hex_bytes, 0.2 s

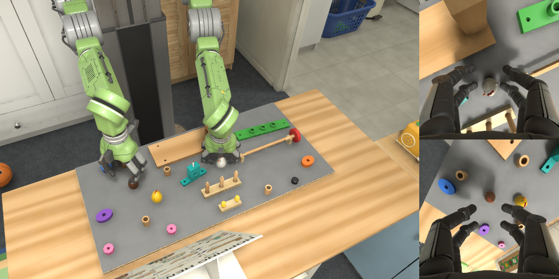R -224 760 545, -2 100 0, 93 2 -37, 44, tips 18 -30 146, 18 30 146, -18 29 147, -18 -29 147. L 53 835 665, 5 96 26, 100 -5 -1, 46, tips 18 31 147, 18 -31 147, -18 -29 146, -18 29 147. Base. Camera 869, 2 75 66, 100 -2 0

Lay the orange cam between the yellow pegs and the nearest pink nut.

800800800800800800A82800800800800800800800800800800800800800800800800800800A6A8007E7801800811801800800800800800800800800800
